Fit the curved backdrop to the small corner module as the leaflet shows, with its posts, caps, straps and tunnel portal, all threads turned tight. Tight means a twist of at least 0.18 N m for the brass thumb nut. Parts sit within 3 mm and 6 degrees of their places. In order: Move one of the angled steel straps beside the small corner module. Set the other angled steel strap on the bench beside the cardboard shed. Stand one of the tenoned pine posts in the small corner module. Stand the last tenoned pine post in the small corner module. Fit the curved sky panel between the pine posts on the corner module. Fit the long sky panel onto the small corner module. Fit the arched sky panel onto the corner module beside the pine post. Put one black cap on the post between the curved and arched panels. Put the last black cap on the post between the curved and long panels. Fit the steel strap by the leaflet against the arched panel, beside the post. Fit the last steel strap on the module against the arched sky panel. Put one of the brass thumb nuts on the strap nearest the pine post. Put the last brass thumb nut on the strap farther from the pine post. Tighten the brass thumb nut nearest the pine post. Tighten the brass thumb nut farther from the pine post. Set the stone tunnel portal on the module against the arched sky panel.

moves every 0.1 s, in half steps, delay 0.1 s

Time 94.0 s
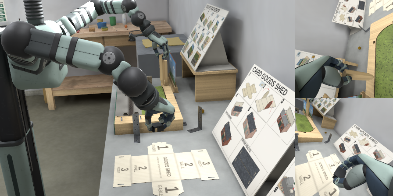C520 R501597462486595528588499547026t513517605i519555605m505555605r491537547e421531451 L510590626511598516416500555011t512471604i520447605m505447605r492468549e437533680

L478504420499536498500
L477502419499538498500
L478502420500536500500e530502473
L478502420500536500500e533506469
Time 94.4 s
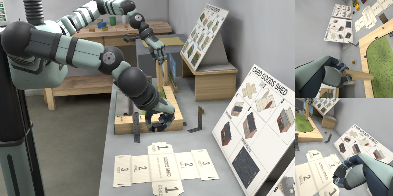C520 R501598462486595528588499547026t513517605i519555605m505555605r491537547e421531451 L506591607515598512435501576011t512471604i520447605m505447605r492468549e443532674

L478504420499536498500
L478502420497536499500
L478502420498536501500
L478502420500536500500
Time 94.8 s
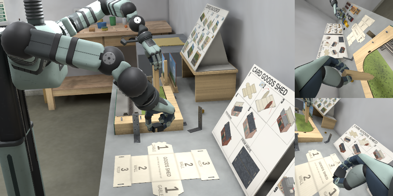C520 R501597462486595528588499547026t513517605i519555605m505555605r491537547e420531452 L502592589518598507458501591011t512471604i520447605m505447605r492468549e450532666

L478502420500536500500
L479502422500534500500e533506450
L478504425497534499500
L480506430497532499500
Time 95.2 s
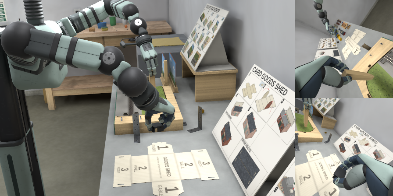C520 R501598462486595528588499547026t513517605i519555605m505555605r491537547e420531451 L497593571520598501484502599011t512471604i520447605m505447605r492468549e457532655

L487510453500522500500
L491518478500512500500
L494516492
L497510497497502499500
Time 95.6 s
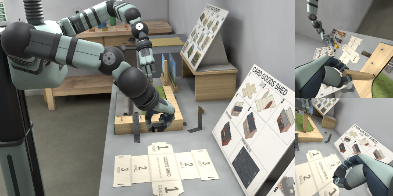C520 R501598462486595528588499547026t513517605i519555605m505555605r491537547e420531451 L496596563520598499495502600011t512471604i520447605m505447605r492468549e459533650

hold
R496498502 L498500501500500500500
hold
L496500502
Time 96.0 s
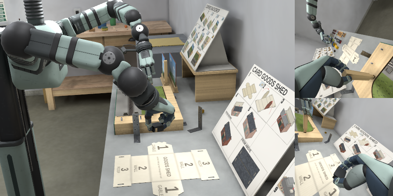C520 R501598462486595528588499547026t513517605i519555605m505555605r491537547e420531451 L496597563520598499496502600011t512471604i520447605m505447605r492468549e460534649

hold
hold
hold
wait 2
L498498501500498500500
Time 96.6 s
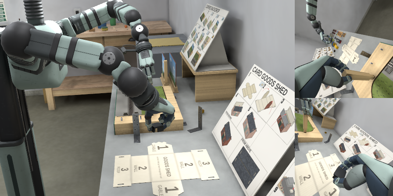C520 R501598462486595528588499547026t513517605i519555605m505555605r491537547e420531451 L496597563520598499496502600011t512471604i520447605m505447605r492468549e460534649

L498500501500496500500
L498504501500494500500
L498506501501494502500
L498508501
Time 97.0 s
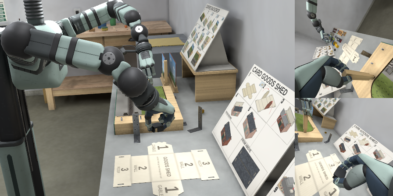C520 R501598462486595528588499547026t513517605i519555605m505555605r491537547e420531451 L496598562519598500492502600011t512471604i520447605m505447605r492468549e460534649

L499510503
L497506503
hold
hold
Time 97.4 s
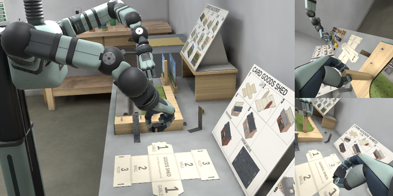C520 R501598462486595528588499547026t513517605i519555605m505555605r491537547e420531451 L496599563519598500492502600011t512471604i520447605m505447605r492468549e460535649

L496508502
L498520501
L498524501
L499520503
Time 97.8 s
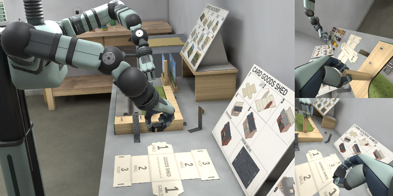C520 R501598462486595528588499547026t513517605i519555605m505555605r491537547e420531451 L496603562519598500492502600011t512471604i520447605m505447605r492468549e461537648

L497512503
hold
hold
hold
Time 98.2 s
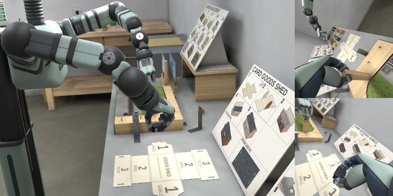C520 R500598462486595528588499547026t513517605i519555605m505555605r491537547e420531451 L496605563519598500492502600011t512471604i520448605m505447605r492468549e461537649

Lt501491498i499504499m500504499
Lt500497499i500501499m500501499
Lt500501500i500499500m500499500
hold
Lt500501500i500499500m500499500
L498498501i500499500m500499500
Lt500503500i500497500m500497500
Lt500508500i500494500m500494500r500499502
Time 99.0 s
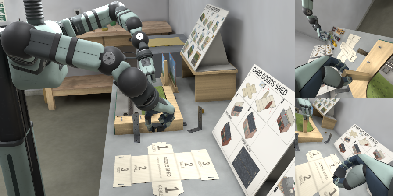C520 R501598462486595528588499547026t513517605i519555605m505555605r491537547e420531451 L496605562519598500492502600016t512474605i520445605m505445605r492468549e461537648

Li500494500m500494500r500499504
Lt501506500i500496500m500496500
Li500499500m500499500r500499504
hold
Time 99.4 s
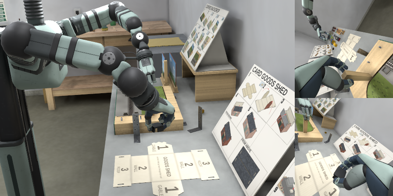C520 R501598462486595528588499547026t513517605i519555605m505555605r491537547e420531451 L496605562519598500492502600029t512481605i520440605m505439605r492467553e461537648

Lr500499502
hold
L497496503
L497488503
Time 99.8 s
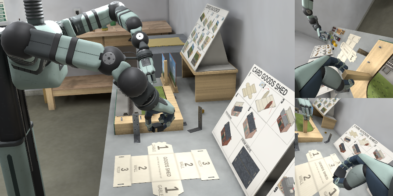C520 R501598462486595528588499547026t513517605i519555605m505555605r491537547e420531451 L496604563519598500492502600029t513482605i520440605m505440605r492467555e461537649

L496480502
L498474501
L499472503e499496498
L497482503
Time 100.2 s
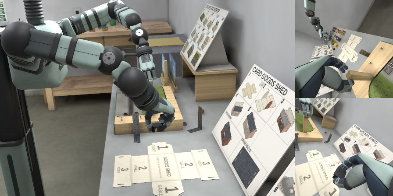C520 R501598462486595528588499547026t513517605i519555605m505555605r491537547e420531451 L496599562519598500492502600029t513482605i520440605m505440605r492466555e460535649

hold
hold
L498498501
hold
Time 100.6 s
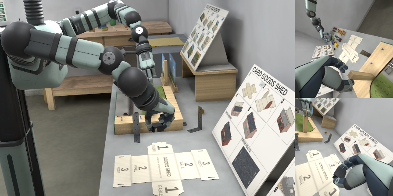C520 R501598462486595528588499547026t513517605i519555605m505555605r491537547e420531451 L496599563519598500492502600029t513482605i520440605m505440605r492466555e460535649

hold
hold
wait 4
L498496505t500499500
L501486517500494500500t500497499
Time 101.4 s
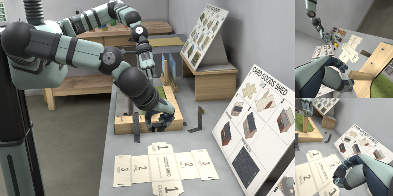C520 R501598462486595528588499547026t513517605i519555605m505555605r491537547e420531451 L496599563519598500492502600029t513482605i520440605m505440605r492466555e460535649

L503478533498488501500t500493499i500502500m500503500r500500499
L508482557499478503500t500499500i500499500m500500501r500500501
L513492579500470504500t500496500i500502500m500502500r500500499
L514498587500468504500t500503500i500501500r500500501
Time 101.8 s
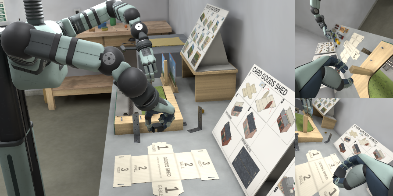C520 R501598462486595528588499547026t513517605i519555605m505555605r491537547e420531451 L498595572517598502479502598025t513478604i520440605m505441606r492466555e456533658

L516500591499466503500t500502500
L516500591499464503500
L516500591500464504500e469512550
L516498591500466504500
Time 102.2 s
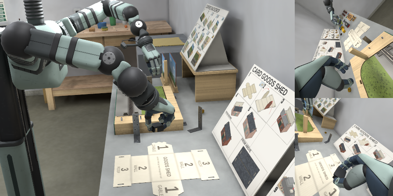C520 R501597462486595528588499547026t513517605i519555605m505555605r491537547e420531451 L501596592513599505454502589025t513479604i520442605m505442605r492466556e448534670

L516498591497466503500
L516498591497466503500m500499500
L516500591499466503500
L516500591497464503500
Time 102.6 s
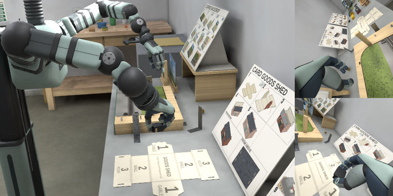C520 R501598462486595528588499547026t513517605i519555605m505555605r491537547e420531451 L505596611509599506432501574025t513480604i520442605m505442605r492466556e440536679

L515500589497464503500
L515498589496466502500e473516524
L516498591496466502500
L516500591497466503500
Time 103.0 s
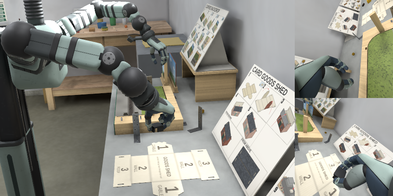C520 R501598462486595528588499547026t513517605i519555605m505555605r491537547e420532451 L509596631505600506415501553026t513480604i520442605m505441605r492466556e433539685

L516498591496464502500
L515500589496464502500
L513498590498466501500
L516498591498466501500
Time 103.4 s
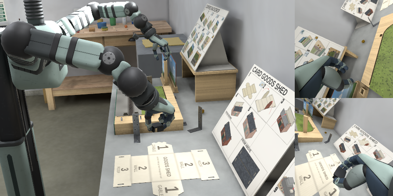C520 R501597462486595528588499547026t513517605i519555605m505555605r491537547e420531451 L512596651502600504404501528026t513480604i520442605m505441605r492466556e428540688

L515500589496466500500
L513500585496468500500e496512506
L513502579496470502500
L508514557498478501500
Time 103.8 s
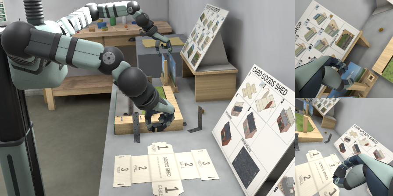C520 R501597462486595528588499547026t513517605i519555605m505555605r491537547e421531451 L516596670500600501400500503026t513480604i520442605m505441605r492466556e426541689

L505524533499486498500
L500516515
L498504505
hold
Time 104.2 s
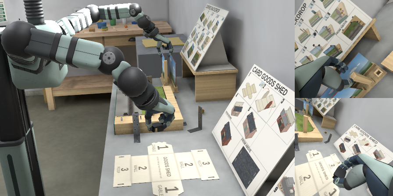C520 R501597462486595528588499547026t513517605i519555605m505555605r491537547e421531451 L517600677501600500400501494026t513480604i520442605m505441605r492466556e426543690

L497500499
hold
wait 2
L499498498
hold
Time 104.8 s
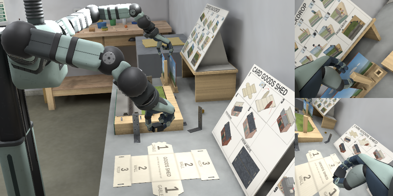C520 R501597462486595528588499547026t513517605i519555605m505555605r491537547e421531451 L517600677501600500400501494026t513480604i520442605m505441605r492466556e426543690

hold
hold
L496518500500498500500
L497536499
L498540501501498502500
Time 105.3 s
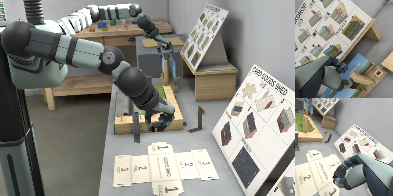C520 R500597462486595528588499547026t513517605i519555605m505555605r491537547e421531451 L517603676500600501400501493026t513480604i520442605m505441605r492466556e427544690

L498532501
L498518501
hold
hold
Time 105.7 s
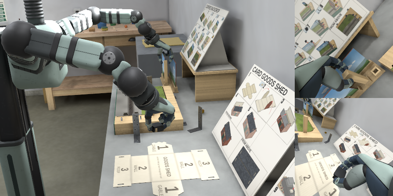C520 R501598462486595528588499547026t513517605i519555605m505555605r491537547e421531451 L517609676500600501400500493026t513480604i520442605m505441605r492466556e427545690

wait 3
Lt500497500i500503500m500503500
Lt500496500i500504500m500505500
Lt500496500i500504500
Lt500496500i500504500m500505500
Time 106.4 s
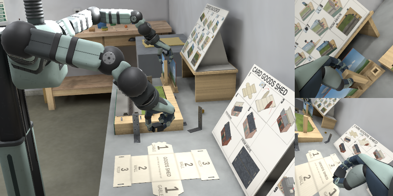C520 R501597462486595528588499547026t513517605i519555605m505555605r491537547e421531451 L517608676500600501400500493020t513477604i520445605m505444605r492466556e427545690

Lt500497500i500504500m500505500
Lt500497500i500504500m500505500
Lt500499500i500505500m500505500
Lt500501500i500505500m500499500
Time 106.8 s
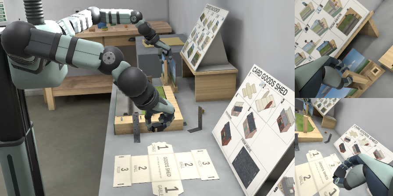C520 R501597462486595528588499547026t513517605i519555605m505555605r491537547e421531451 L517608676500600501400500493014t513475605i520448605m505449606r492466556e427545690

Lt500496499i500501500m500502499r500500499
Lt501490497i500501499m500503498r500500498
Lt501486496i499503498m500506497r500500497
hold
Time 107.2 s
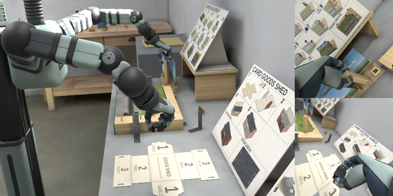C520 R501597462486595528588499547026t513517605i519555605m505555605r491537547e421531451 L517608676500600501400500493012t513474604i520449606m506449605r492466555e427545690

Li499505498r500500498
Lt501489497m499506498r500500498
Lr500500498
Lr500500498
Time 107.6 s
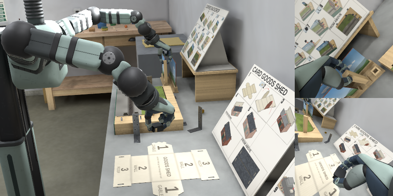C520 R501597462486595528588499547026t513517605i519555605m505555605r491537547e421531451 L517608676500600501400500493012t513474604i520449605m505450605r492466552e427545690

hold
Lr500502499
Lr500502499
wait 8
L497478499
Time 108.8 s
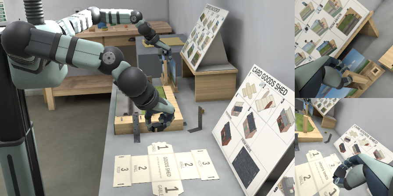C520 R501597462486595528588499547026t513517605i519555605m505555605r491537547e421531451 L517608676500600501400500493012t513474604i520449605m505450605r492468550e427545690

L496458500
L496456500
L498464501
L498474501
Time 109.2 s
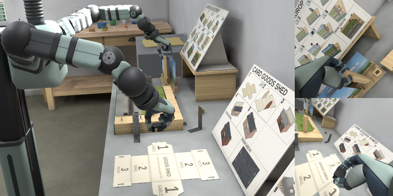C520 R500597462486595528588499547026t513517605i519555605m505555605r491537547e421531451 L517600676500600501400500493012t513474604i520449605m505450605r492468550e427542689

L498484501
L498492501
L498496501
hold
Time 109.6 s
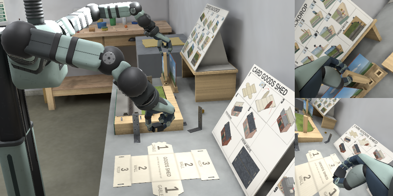C520 R501597462486595528588499547026t513517605i519555605m505555605r491537547e421531451 L517598676500600501400500493012t513474604i520449605m505450605r492468550e427541689

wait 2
L496474500
L496452495
L498454464
L498470432502502499500e523484482
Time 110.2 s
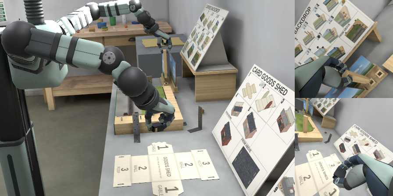C520 R501597462486595528588499547026t513517605i519555605m505555605r491537547e421531451 L517592675500600501400500492012t513474604i520449605m505450605r492468550e428538688

L500486409e530492479
L498500401
L499504397501502502500
L497504398
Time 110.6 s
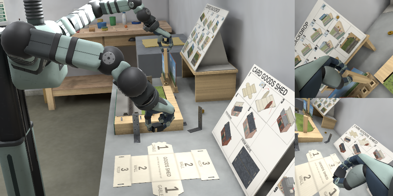C520 R501597462486595528588499547026t513517605i519555605m505555605r491537547e421531451 L517590655500600502400500494012t513474604i520449605m505450605r492468550e435535682

L498504399500502500500
L497504398
L497504398500502500500
L498504399
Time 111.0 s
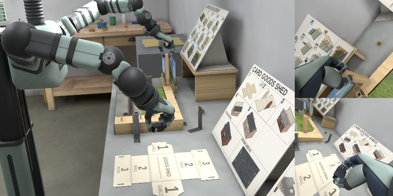C520 R501598462486595528588499547026t513517605i519555605m505555605r491537547e420531451 L517591632500600502400500495012t513474604i520449605m505450605r492468550e445531671

L498504399502502499500
L498504399
L498504401500502500500
L498504401e532478409
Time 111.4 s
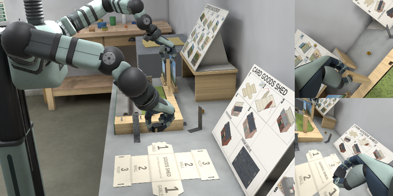C520 R501598462486595528588499547026t513517605i519555605m505555605r491537547e420531451 L518592609500600503400500496012t513474604i520449605m505450605r492468550e455527655

L497504404500502500500e524476406
L497504413
L497510441
L497518471
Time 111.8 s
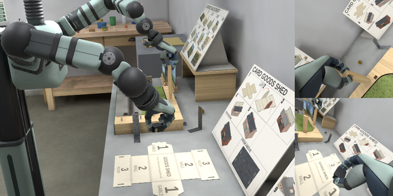C520 R501598462486595528588499547026t513517605i519555605m505555605r491537547e420531451 L518593588500600504400500498012t513474604i520449605m505450605r492468550e459524638

L499516492
L497510499
L497506499
hold
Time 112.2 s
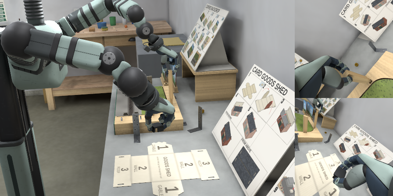C520 R501597462486595528588499547026t513517605i519555605m505555605r491537547e420531451 L518597586500600503400500497012t513474604i520449605m505450605r492468550e460525636

hold
L496498502
hold
hold
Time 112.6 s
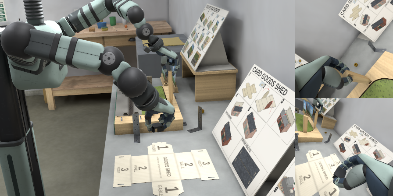C520 R501598462486595528588499547026t513517605i519555605m505555605r491537547e420531451 L518597585500600503400500498012t513474604i520449605m505450605r492468550e460525636

hold
hold
L496498502502500499500
hold
L499498503500500500500
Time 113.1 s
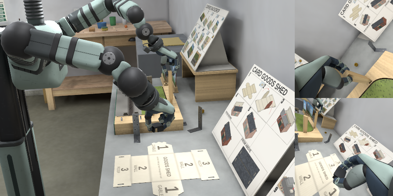C520 R501598462486595528588499547026t513517605i519555605m505555605r491537547e420531451 L518597585500600504400500498012t513474604i520449605m505450605r492468550e460525635

hold
L497500503
L495504504500502500500
L495508504
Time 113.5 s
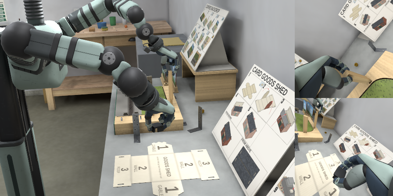C520 R501598462486595528588499547026t513517605i519555605m505555605r491537547e420531451 L518597586500600504400500498012t513474604i520449605m505450605r492468550e460525636

L497510503
L497508503
L497508503
hold
